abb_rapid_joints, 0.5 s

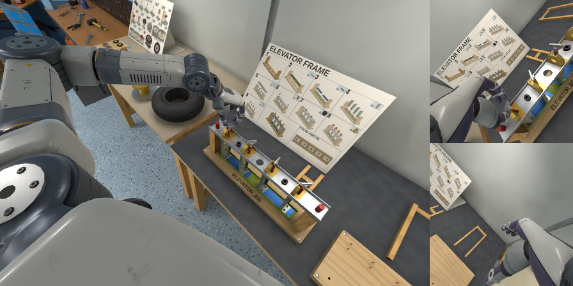R joints 117 89 -67 107 -86 102 -161, 392 -470 557, 0 0 -100, 100 0 0, 96, tips 15 -12 123, 21 106 124, 4 106 125, -13 107 122, -28 104 102. L joints 92 69 -103 115 75 -44 18, 519 251 240, -1 0 -100, -83 55 1, 22, tips 15 -28 125, 23 -65 125, 7 -65 125, -10 -40 66, -22 -39 60. Torso joints 855. Base. Camera 112 42 700, 51 34 -79, 56 -83 0
T_ROB_R: MoveAbsJ [117.3,89.0,-67.3,107.1,-86.3,102.5,-161.5], vmax, fine, tool0;
T_ROB_R: g_MoveTo 96.0;
T_ROB_R: Set_thumb [15.0,-12.0,123.1];
T_ROB_R: Set_index [21.1,105.7,124.2];
T_ROB_R: Set_middle [4.0,106.3,125.3];
T_ROB_R: Set_ring [-12.5,106.7,121.6];
T_ROB_R: Set_little [-28.1,104.4,102.2];
T_ROB_L: MoveAbsJ [91.6,68.8,-102.7,115.0,75.0,-44.2,18.2], vmax, fine, tool0;
T_ROB_L: g_MoveTo 22.0;
T_ROB_L: Set_thumb [14.9,-28.3,124.6];
T_ROB_L: Set_index [23.4,-65.3,125.2];
T_ROB_L: Set_middle [6.5,-65.3,125.0];
T_ROB_L: Set_ring [-9.9,-40.0,65.9];
T_ROB_L: Set_little [-21.7,-39.2,59.7];
Set_torso [855.3];
Set_base [0.0,0.0,0.0];

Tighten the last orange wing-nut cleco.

T_ROB_R: MoveAbsJ [117.2,89.4,-67.6,107.6,-86.3,102.1,-161.4], vmax, fine, tool0;
T_ROB_L: MoveAbsJ [73.9,62.3,-85.9,122.3,42.4,-73.7,75.3], vmax, fine, tool0;
T_ROB_L: g_MoveTo 10.0;
T_ROB_L: Set_thumb [14.9,-35.8,124.6];
T_ROB_L: Set_index [23.4,-58.5,125.3];
T_ROB_L: Set_middle [6.5,-59.1,125.0];
T_ROB_L: Set_ring [-10.0,-40.0,65.5];
T_ROB_L: Set_little [-21.5,-39.2,59.8];
Set_torso [858.0];
